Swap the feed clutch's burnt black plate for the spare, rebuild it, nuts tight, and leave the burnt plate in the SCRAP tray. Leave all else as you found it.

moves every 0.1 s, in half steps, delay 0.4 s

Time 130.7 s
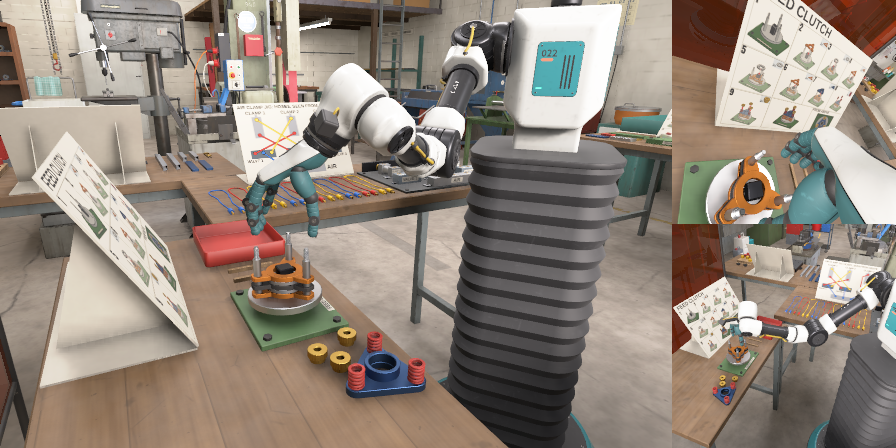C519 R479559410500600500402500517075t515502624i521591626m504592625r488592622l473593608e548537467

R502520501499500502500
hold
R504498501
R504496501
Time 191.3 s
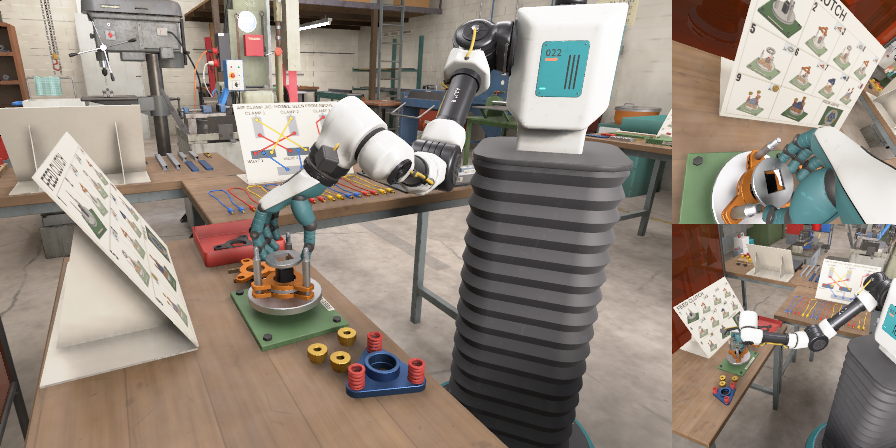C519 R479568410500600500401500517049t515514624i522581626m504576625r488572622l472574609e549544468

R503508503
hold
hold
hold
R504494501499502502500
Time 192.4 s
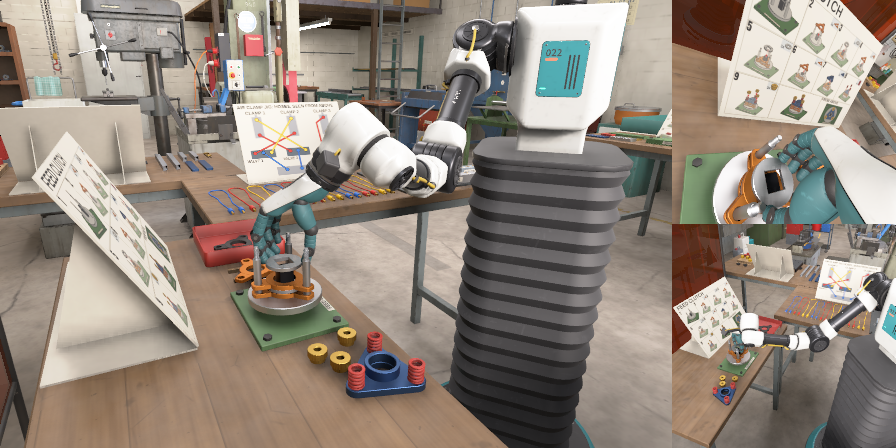C519 R479570410498600498402499520049t515514624i522581626m504576625r488572622l472574609e550545469

hold
hold
R504496501
R504498501
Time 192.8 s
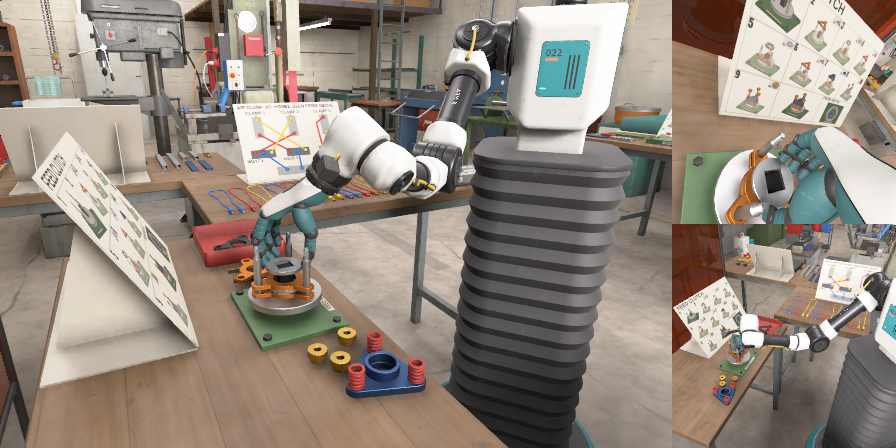C519 R479572410498600498402499520049t515514624i522581626m504576625r488572622l472574609e550546469

R504506501
R502516501
R504516501
R504510501t503523496i498483497m501493498
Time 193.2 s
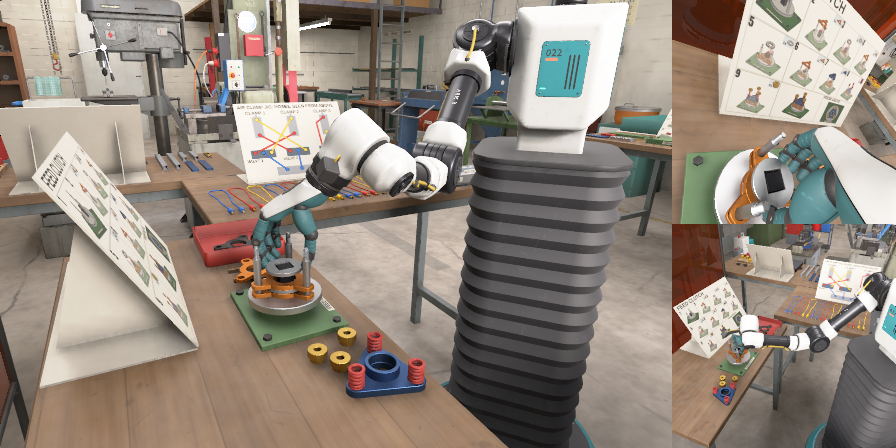C519 R479572410498600498402499520049t515514624i522581626m504576625r488572622l472574609e550546469

hold
R502498501
hold
hold
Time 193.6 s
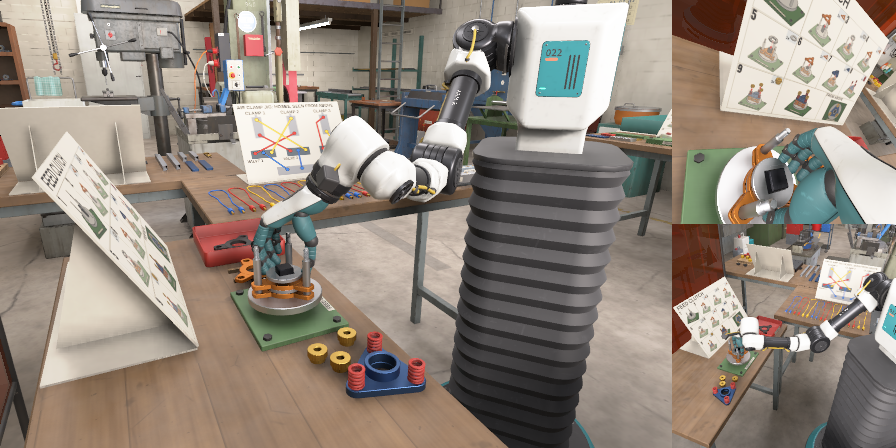C519 R479575410499600499402499520049t515514624i522581626m504576625r488572622l472574609e550546470

Rt502518498i499488499m501495499
Rt501506500i500496500m500498500
Rt500499500i500501500m500501500r500501500l500501500
Rt500497500i500503500m500503500r500504500l500504500
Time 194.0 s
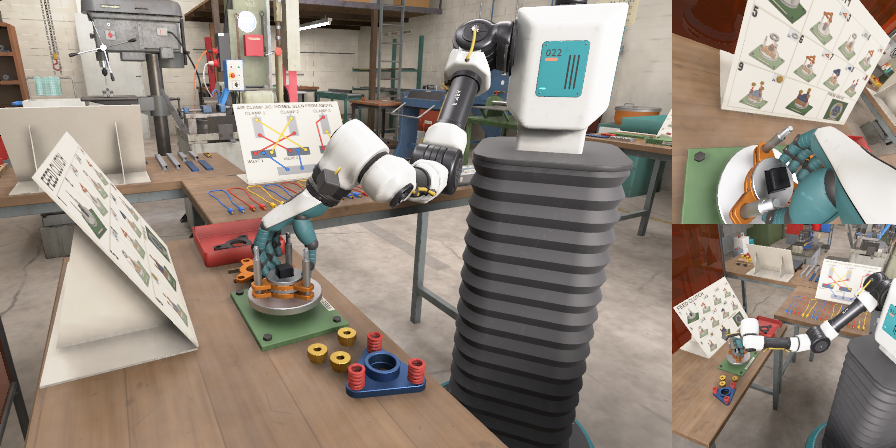C519 R479576410498600498402499520050t516513625i521581626m504576625r488572622l472574609e551547470

Rt500495500i500505500m500505500r500506500l500506500
Rt500487500i500514500m500517500r500520500l500518499
Rt500489500i500510500m500514500r500516500
Rt500493500i500504500r500513499
Rt500499500m500502500l500503499
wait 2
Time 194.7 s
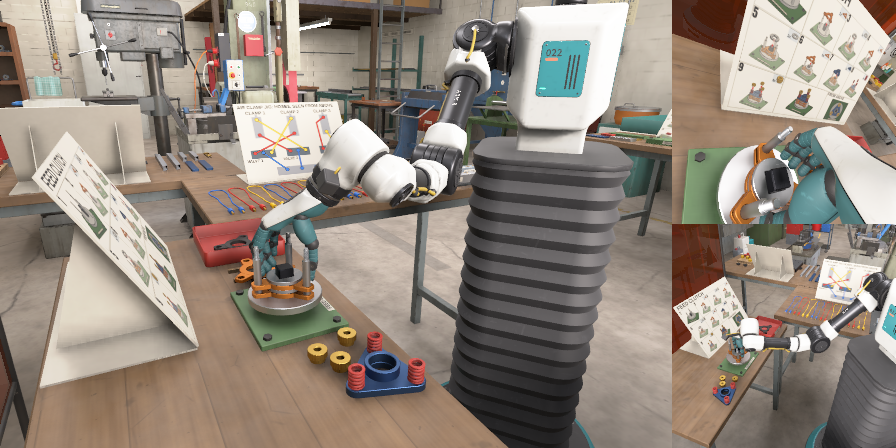C519 R479576410498600498402499520069t515505625i521591626m504587626r488585622l472587609e551547470

hold
R504490501
R504470501
R501446503
R496430509500494500500
R490428522500488500500
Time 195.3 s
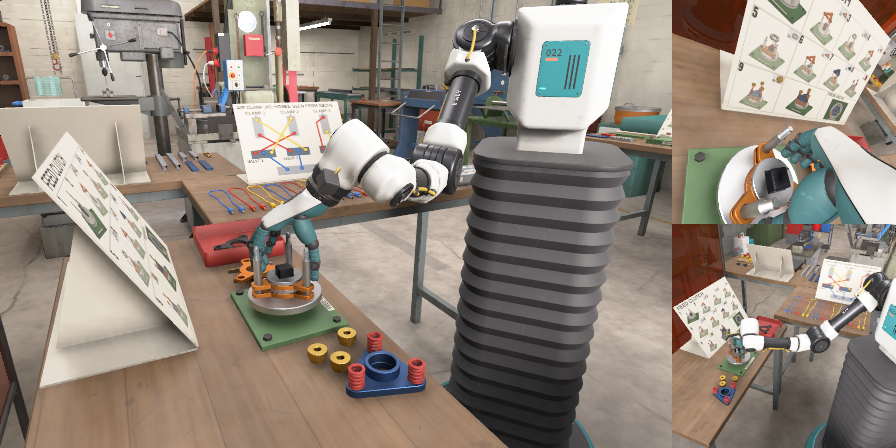C519 R479576410498600498402499520076t515501625i521592626m504592625r488593621l472594608e551547470

R479430539500478500500
R470440555501470498500
R466468562501466498500
R465500564502464501500
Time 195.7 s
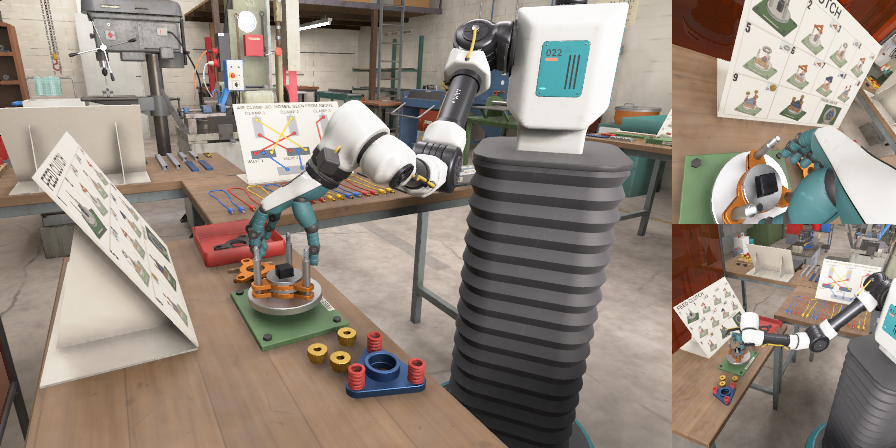C519 R479568411498600498402499518076t515501625i521592626m504592625r488593621l472594608e549545469

R468534561502464501500
R469556559502466501500
R469568559501466498500
R468572561501466498500
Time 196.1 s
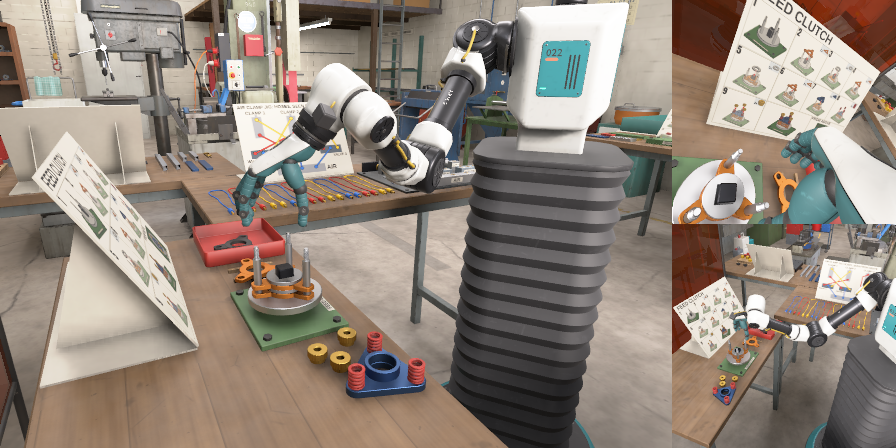C519 R473557420500600498400500499076t515501625i521592626m504592625r488593621l472594608e541547478

R468572561500466500500
R470566557500468500500
R482540536500480500500
R494514515
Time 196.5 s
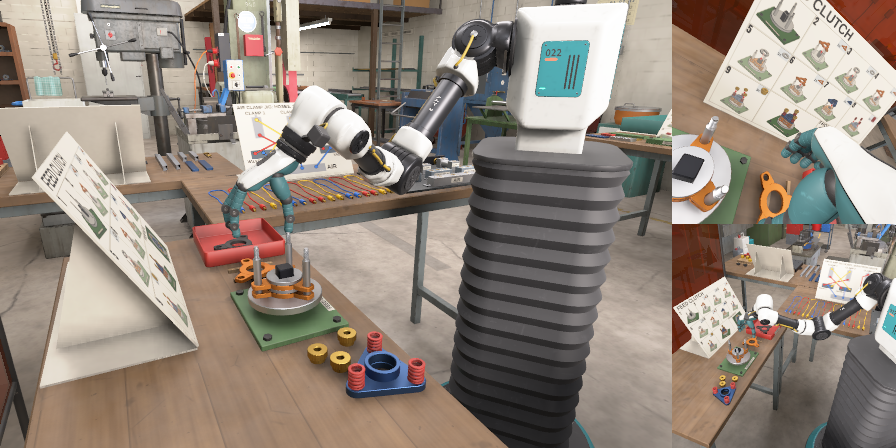C519 R466567433500600500403500474076t515501625i521592626m504592625r488593621l472594608e533552499

R503498499
hold
hold
hold
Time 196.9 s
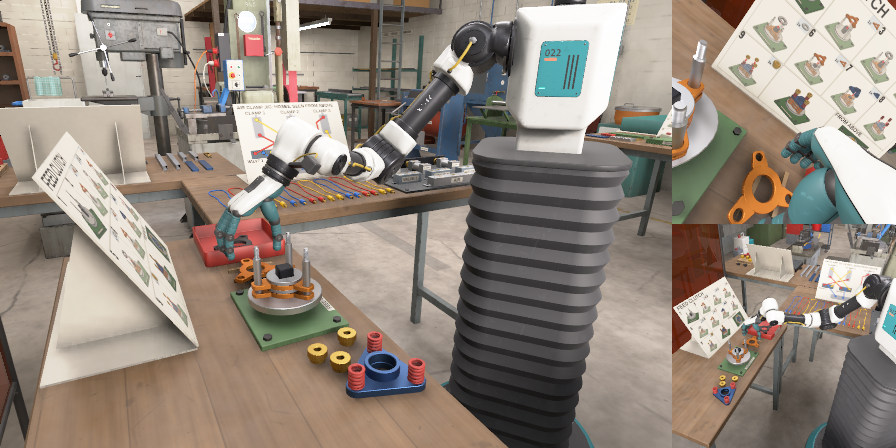C519 R460581443501600500411501455076t515501625i521592626m504592625r488593621l472594608e527551519

R501498503
hold
R502498501
hold
